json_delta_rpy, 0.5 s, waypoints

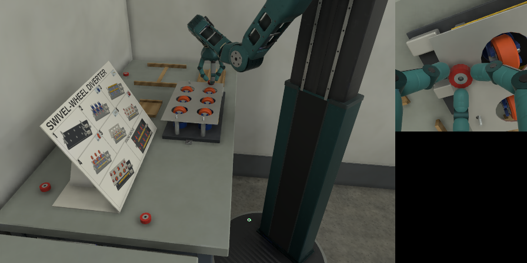R -6 -438 107, 0 0 -100, 100 -9 0, 28, tips 0 -24 151, 18 11 150, -19 11 150. Base. Camera 805 468 632, -53 -65 -55, -78 63 1

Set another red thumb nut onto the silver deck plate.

{"arm": {"position": {"x": 68.1, "y": 46.8, "z": 21.8}, "rotation": {"roll": -1.9, "pitch": 0.7, "yaw": 10.5}, "grip": 0.25, "thumb": {"thumb_x": 0.0, "thumb_y": -3.4, "thumb_z": 1.3}, "index": {"index_x": 5.0, "index_y": 2.6, "index_z": 2.4}, "middle": {"middle_x": -3.9, "middle_y": 2.3, "middle_z": 2.5}}, "base": {"forward": 0.1, "left": 0.0, "turn_left": 0.0}}
